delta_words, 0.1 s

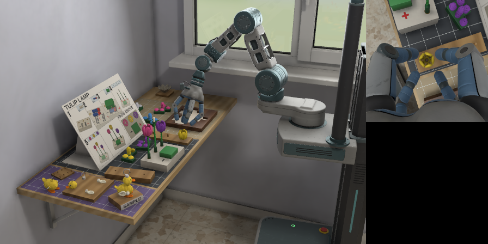R -10 862 1863, -34 86 -38, -13 36 93, 50, tips 0 -34 157, 34 0 157, 0 35 158, -34 0 157. Base. Camera 967, -1 42 91, 100 2 0

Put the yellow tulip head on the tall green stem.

R left 5 down 30 near 4 ccw 1 close 1t500500500i500500500m500500500r500500500 B500500500
